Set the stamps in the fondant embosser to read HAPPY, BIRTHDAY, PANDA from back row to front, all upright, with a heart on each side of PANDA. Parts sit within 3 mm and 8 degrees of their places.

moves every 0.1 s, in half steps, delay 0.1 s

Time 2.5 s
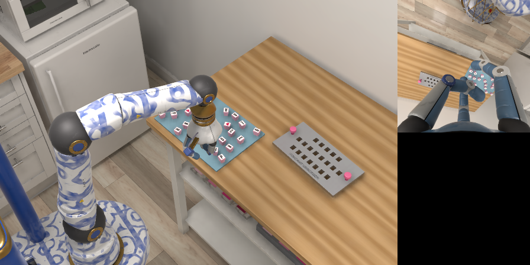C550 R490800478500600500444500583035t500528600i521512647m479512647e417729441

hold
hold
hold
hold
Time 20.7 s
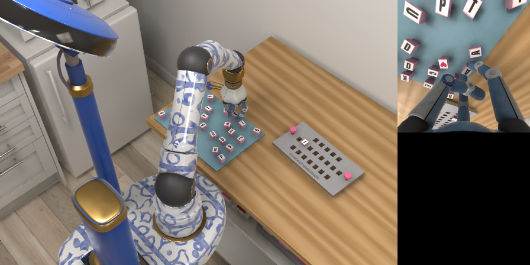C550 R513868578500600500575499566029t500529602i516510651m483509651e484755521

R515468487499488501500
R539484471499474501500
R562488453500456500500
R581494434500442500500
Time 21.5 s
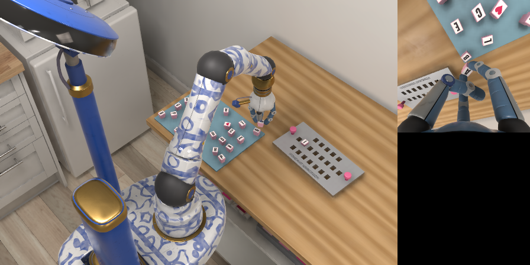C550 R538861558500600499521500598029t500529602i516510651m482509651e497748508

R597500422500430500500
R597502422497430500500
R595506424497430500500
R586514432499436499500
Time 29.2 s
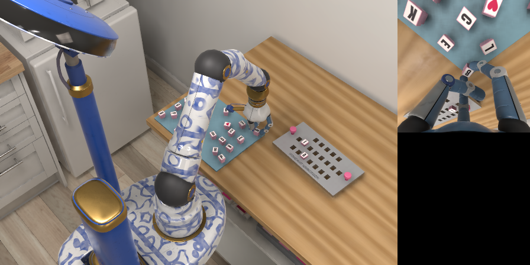C550 R531872559500600500554500584031t500529602i518510648m482510648e496752513

Ri495498500m505498500
Ri494499500m506499500
Ri494500500
Ri493501500m507500500
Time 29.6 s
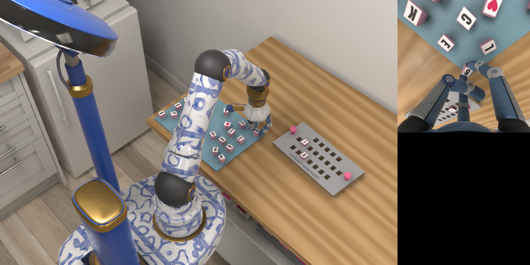C550 R531872559500600500554500584028t500529602i517508649m483509649e496752513

Ri492501499m508500499
hold
hold
R500472500
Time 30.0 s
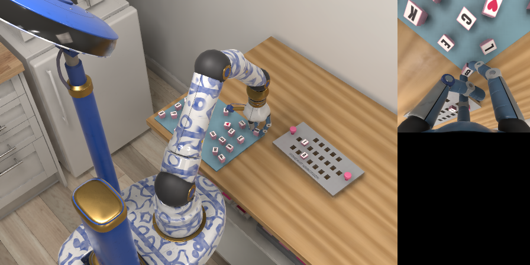C550 R531872559500600500554500584029t500529602i516510651m483510651e496752513

R501446499500498500500
R506448498500494500500
R516468497499486501500
R540482494497466500500
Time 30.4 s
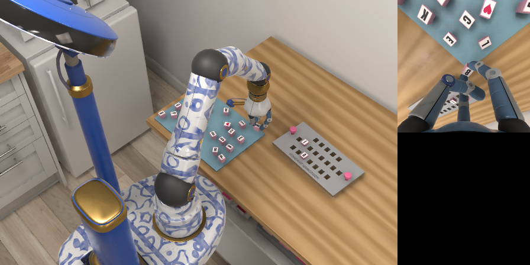C550 R532864558500600500552499585029t500529602i517510651m483510651e494748509

R563488487499446499500
R580492482500430500500
R592496480497420500500
R598498480497414500500
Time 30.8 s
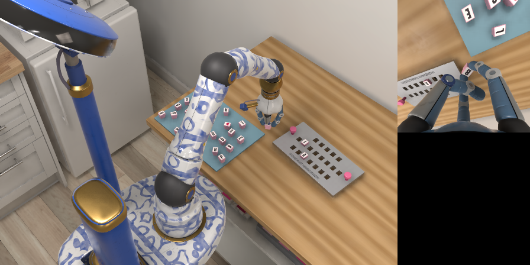C550 R544861556500600499518500598029t500529602i517510651m483510651e502749506

R596498479497414500500
R585500481500424500500
R572500485500436500500
R547500490499456499500
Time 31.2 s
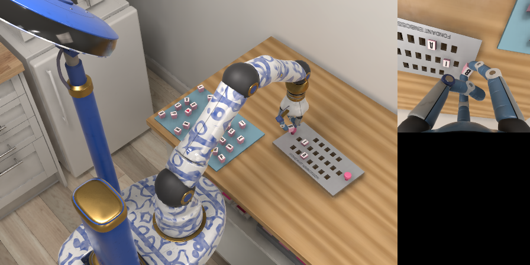C550 R564861552501600498458502591029t500529602i517510651m483510651e515756503

R524502494499476499500
R509518498
R501534499501498499500
R500528500
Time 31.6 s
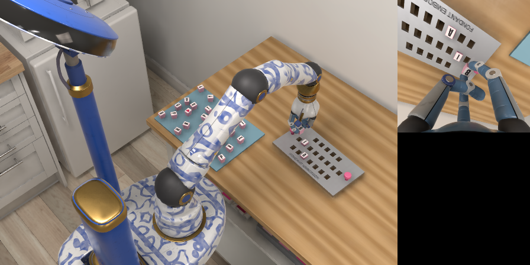C550 R571863551501600497440503580029t500529602i516511651m483510651e520759502

hold
hold
hold
R500500500
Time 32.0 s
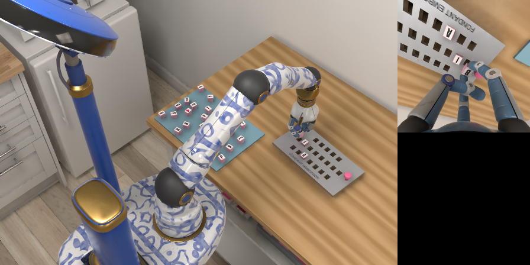C550 R571866551502600498439503580029t500529602i516511651m483510651e521761502

R501504499499498501500
R501508499498496504500
R500512500498498504500
R499512499
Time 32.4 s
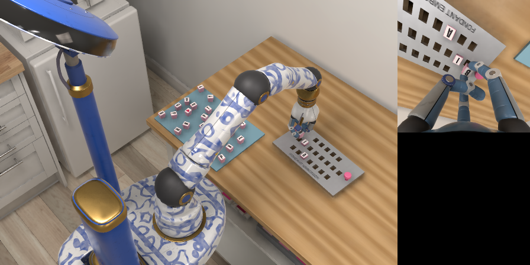C550 R571867550501600497438502579029t500529602i516511651m483510651e522762502

R500510500
R500508500
R500506500
R499506499
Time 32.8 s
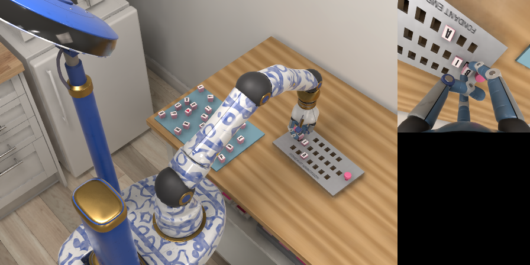C550 R571869550500600497438502579028t500529602i516511651m484510651e522763503

R500506500
R500506500
R500508500
R500510500
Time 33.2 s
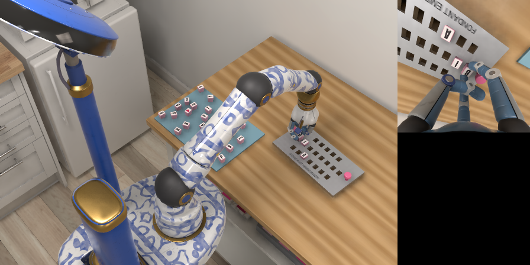C550 R571871550500600497438502579028t500529602i516510651m484510651e523764503

hold
hold
hold
hold
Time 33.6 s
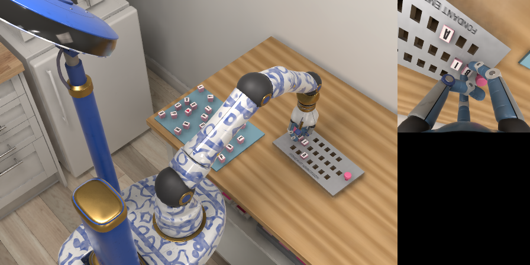C550 R571872550500600497438502579028t500529602i516510651m484510651e523765504

Ri503502500m497502500
Ri505503500m496503500
Rm495503499
hold
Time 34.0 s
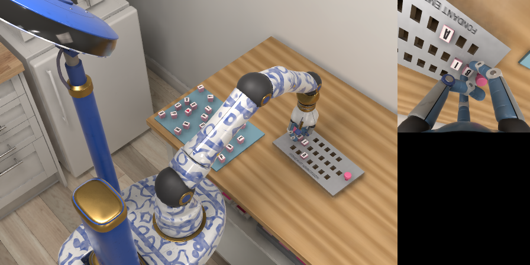C550 R571872550500600497438502579032t500529602i518512651m481511651e523765504

Ri501500499m499500499
Ri502500499m499500499
Ri503501499m498500499
Ri503501499m498501499
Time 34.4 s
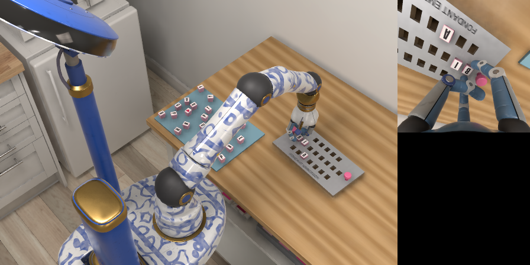C550 R571872550500600497438502579035t500529602i521513650m479512650e523764504

Rm498501498
Ri500500498m500500498
Ri499499498
Rm501499499
R500494500i499499499
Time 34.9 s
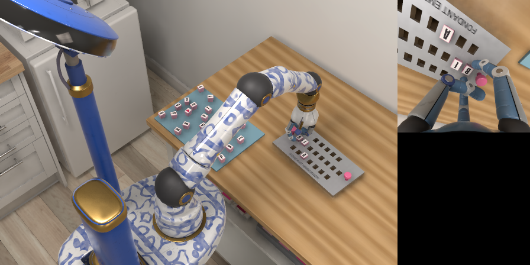C550 R571872550500600497438502579037t500529602i522513648m478513648e523764504

R500470500
R499450499
R492462499500502500500
R480486504500508500500
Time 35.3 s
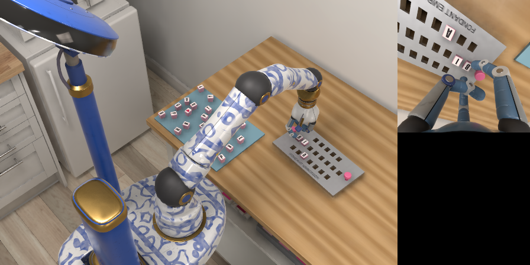C550 R571866550500600497438502579036t500529602i521512647m478512647e522762502

R451500514500522500500
R421498522501536499500
R393498527501546499500e433462524
R380500531500552500500
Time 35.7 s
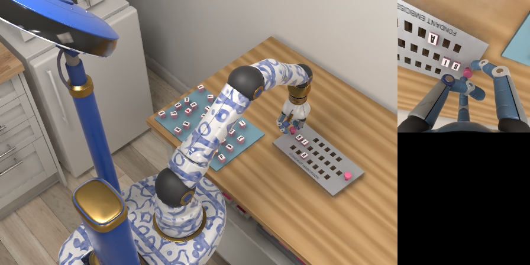C550 R561865553500600498451502587036t500529602i521512647m478512647e515757503

R373502532500556500500
R373500532501556499500
R373500532503556500500
R376504532501556501500
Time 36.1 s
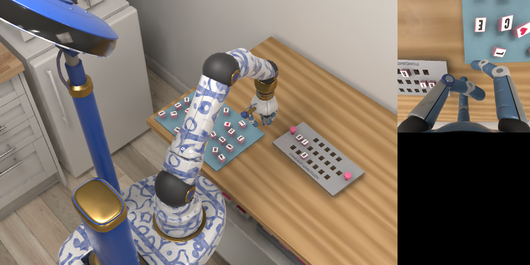C550 R534865560501600499489501599036t500529602i521512647m478512647e499749508

R391508527501550501500
R406512524501542501500
R438512515500528500500
R467510508500514500500
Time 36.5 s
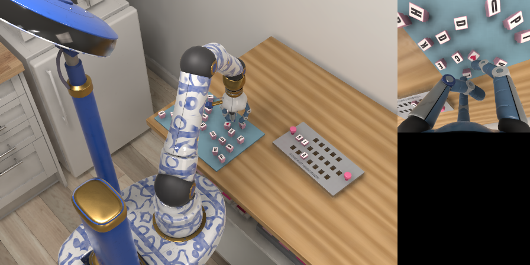C550 R511866566501600500526500597036t500529602i521512647m478512647e485747512

R489506502
R497502500500502503500
hold
R500498500500500500500
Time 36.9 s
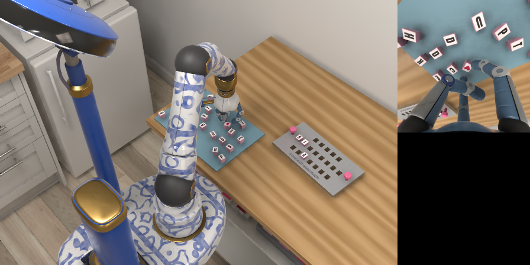C550 R506868567500600500533500595036t500529602i521512647m478512647e483747513

hold
hold
R501500499
R501504499
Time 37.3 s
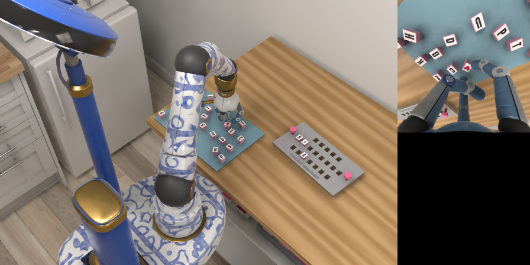C550 R506868567500600500533500595036t500529602i521512647m478512647e483747513

R500508500
R500510500
R500510500
R500510500
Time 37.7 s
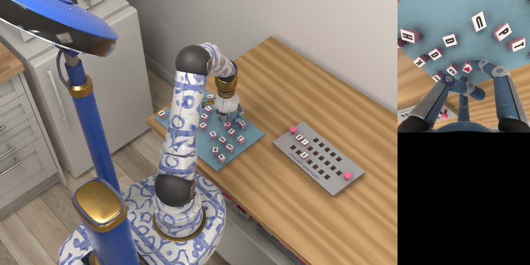C550 R506869567500600500533500595036t500529602i521512647m478512647e483748514

R500512500
R500512500
R500508500
R500504500
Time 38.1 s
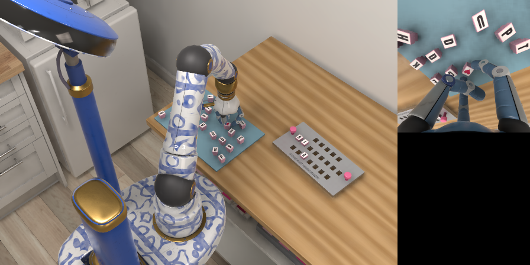C550 R506872567500600500533500595036t500529602i521512647m478512647e484749515

hold
hold
Ri494497500m506497500
Ri495497501m505498501
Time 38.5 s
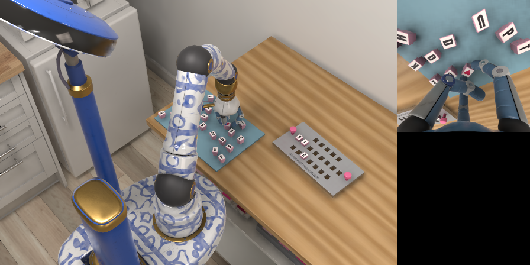C550 R506872567500600500533500595036t500529602i521512647m478512647e484750516

Rm505498501
Ri495497500m505498500
Ri495498500m505498500
Ri495498500m505498500
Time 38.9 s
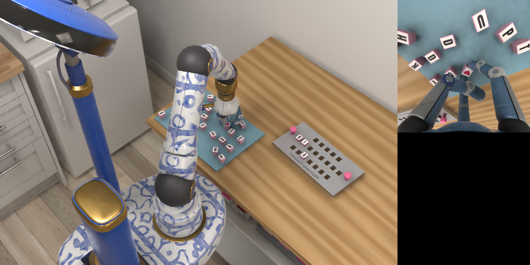C550 R506872567500600500533500595030t500529602i518510648m482510648e484750516

Ri494499500m505498500
Ri494500500m506499500
Ri493500500
Ri492500499m508499499
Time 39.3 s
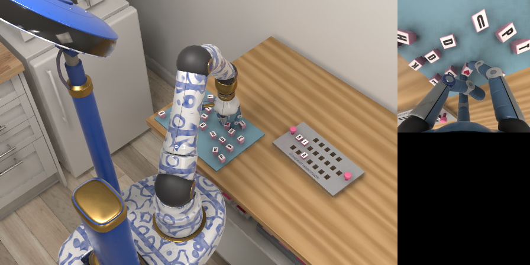C550 R506872567500600500533500595029t500529602i517509650m483509650e484749515

hold
hold
R500472500
R501446499
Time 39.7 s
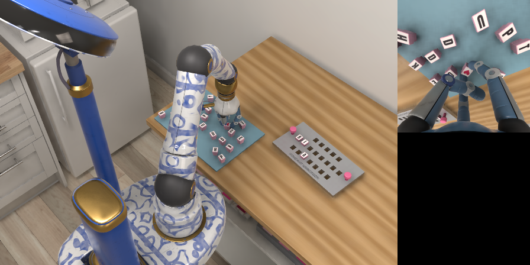C550 R506872567500600500533500595029t500529602i517510651m483509651e484749515

R507448496500496500500
R519470491500490500500
R545482482499478501500
R571488469497466500500
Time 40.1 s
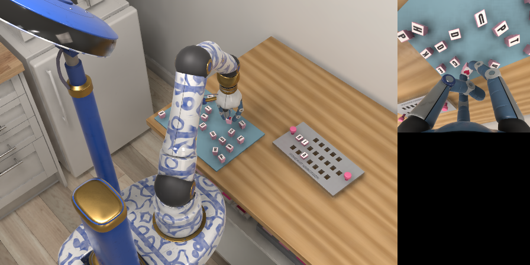C550 R509863566500600500527500596029t500529602i517510651m483509651e484745510

R595494459499456499500
R608498453499448499500
R614498450497446500500
R614500450497444500500
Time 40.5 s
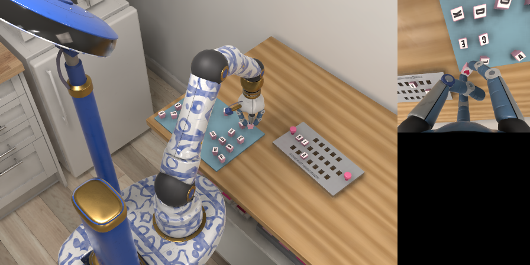C550 R530861557501600499493501600029t500529602i517510651m483509651e494745506

R614502450499444499500
R611506450499446499500
R600512457499452499500
R584520463499460499500
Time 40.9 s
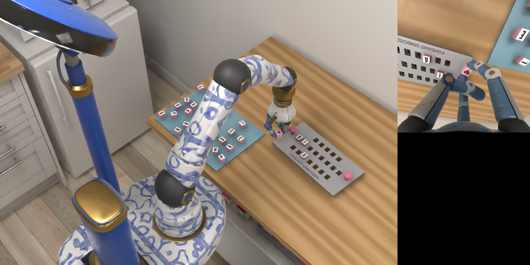C550 R554862546501600498455502589029t500529602i517510651m483509651e508749500

R555520475499472499500
R529514488500486500500
R510506496500494500500
hold
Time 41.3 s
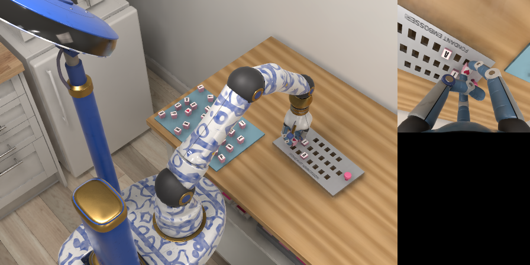C550 R565866542501600498440502580029t500529602i517510651m483509651e517753498

R500500500500500497500
hold
hold
hold
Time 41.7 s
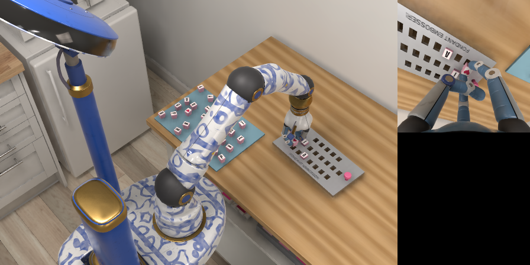C550 R565866542502600498439503579029t500529602i517510651m483509651e517754498

R499504501500498500500
R499510501501494499500
R499512501
R500510500
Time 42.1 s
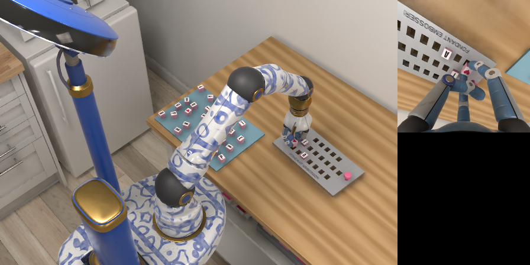C550 R565868542503600498437503578029t500529602i517510651m483509651e517754498

R500510500
R500510500
R500508500
hold
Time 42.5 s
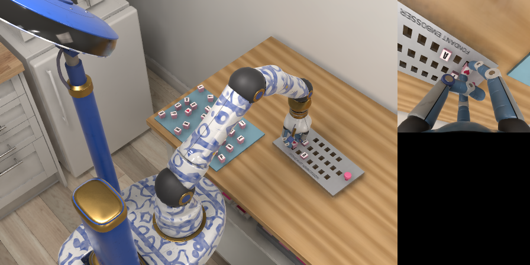C550 R565870542503600498437503578029t500529602i517510651m483509651e518755498

R500504500
R500508500
R500512500
R501512499
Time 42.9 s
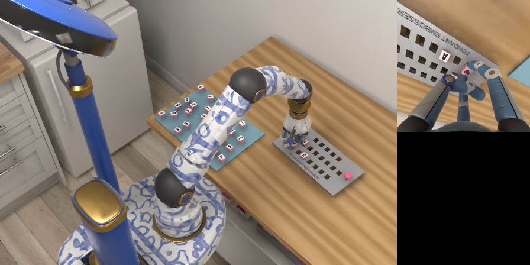C550 R564871542503600498437503578029t500529602i517510651m483509651e518755499

R500504500
R500500500
hold
hold
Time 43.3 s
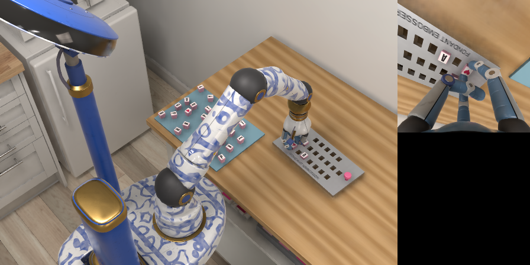C550 R565872542503600498437503578029t500529602i517510651m483509651e518756499

Ri501500499m497502499
Ri501501499m495503499
Ri502501499
Rm496503500
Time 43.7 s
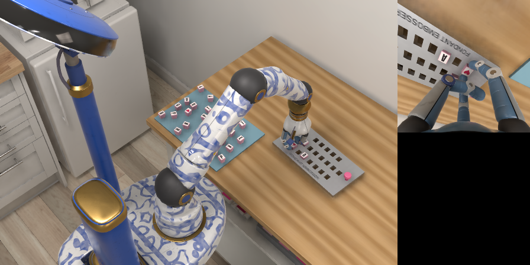C550 R565872542503600499437503578032t500529602i518510651m480511650e518756499

Ri500500499m500501500
Ri501501499m501500499
Ri502501499m501500498
Ri502501499
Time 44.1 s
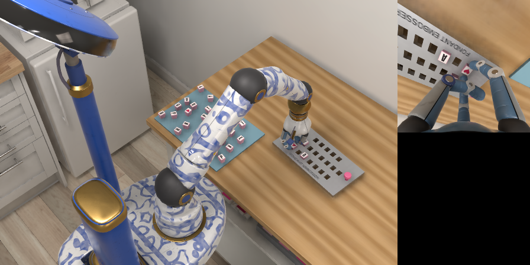C550 R565872542503600499437503578033t500529602i519511650m479512650e518756499

hold
Ri502501498m499500498
hold
hold
R500480500
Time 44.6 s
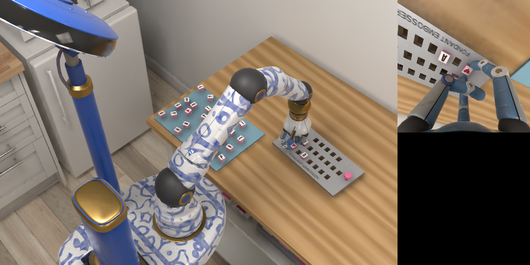C550 R565872542503600499437503578035t500529602i521512647m479512647e518756499

R497462500
R491464502
R480478507
R454488517e470482511
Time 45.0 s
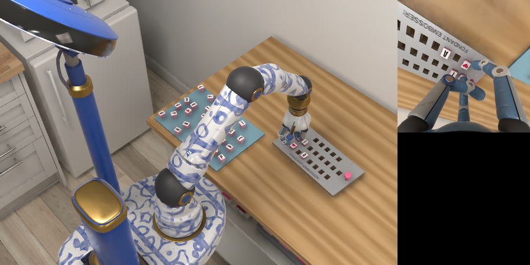C550 R563866542503600499437503578036t500529602i522512647m479512647e516753497

R423490528499502501500
R397494538
R384498541501502501500
R380500542501502501500
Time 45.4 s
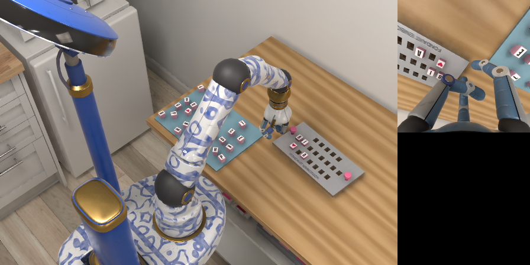C550 R545865549503600498438503578036t500529602i522512647m479512647e508748500

R378500544
R377500545500502503500
R377500545
R378500544
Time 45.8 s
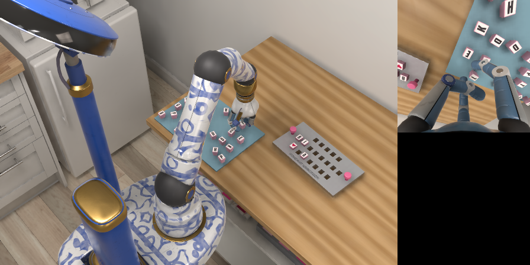C550 R519865558502600499439502580036t500529602i522512647m479512647e496745504

R378500544501502501500
R377500545
R380500545501502501500
R378500546
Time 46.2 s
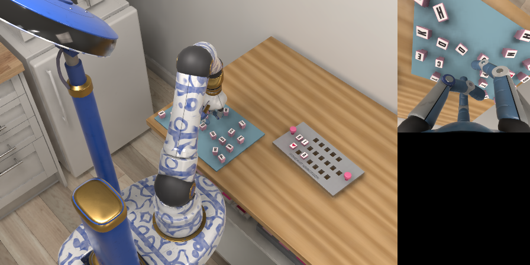C550 R492865568502600499440502580036t500529602i522512647m479512647e484744509

R377500545501502501500
R378500544e442518528
R380502542e440522529
R390508539501502501500e449524529
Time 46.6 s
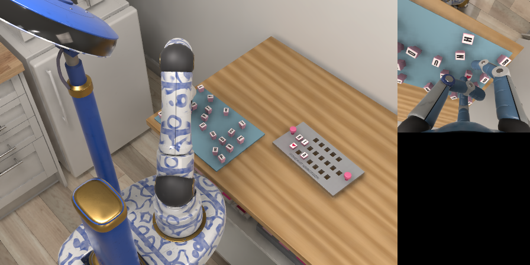C550 R466865577501600500441501581036t500529602i522512647m479512647e472747515

R410512534e459524526
R441512520e473520518
R470510511e487512509
R490504504e496504504
